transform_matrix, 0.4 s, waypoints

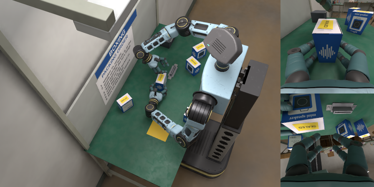R 398 -122 156, -67 -20 -72, 12 -98 16, 30, tips 19 -24 132, 19 22 131, -19 23 131, -19 -23 131. L 399 -41 54, 13 -96 -26, -99 -13 0, 48, tips 19 32 131, 19 -32 131, -19 -32 131, -19 32 131. Base. Camera 11 802 1690, 26 -40 -88, -90 -42 -8
right matrix: 0.734 0.124 -0.668 0.398 -0.016 -0.980 -0.199 -0.122 -0.679 0.157 -0.717 0.156; gripper: 0.030; thumb: 0.019 -0.024 0.132; index: 0.019 0.022 0.131; middle: -0.019 0.023 0.131; ring: -0.019 -0.023 0.131
left matrix: 0.035 -0.991 0.127 0.399 -0.257 -0.132 -0.957 -0.041 0.966 0.001 -0.260 0.054; gripper: 0.048; thumb: 0.019 0.032 0.131; index: 0.019 -0.032 0.131; middle: -0.019 -0.032 0.131; ring: -0.019 0.032 0.131
base: 0.000 0.000 0.000

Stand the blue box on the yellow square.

right matrix: 0.732 0.124 -0.670 0.399 -0.017 -0.980 -0.200 -0.128 -0.682 0.158 -0.715 0.180; gripper: 0.029; thumb: 0.019 -0.023 0.132; index: 0.019 0.023 0.131; middle: -0.019 0.022 0.131
left matrix: 0.033 -0.991 0.128 0.398 -0.262 -0.132 -0.956 -0.041 0.965 -0.002 -0.264 0.054; gripper: 0.033; thumb: 0.019 0.026 0.130; index: 0.019 -0.022 0.129; middle: -0.019 -0.022 0.129; ring: -0.019 0.022 0.129
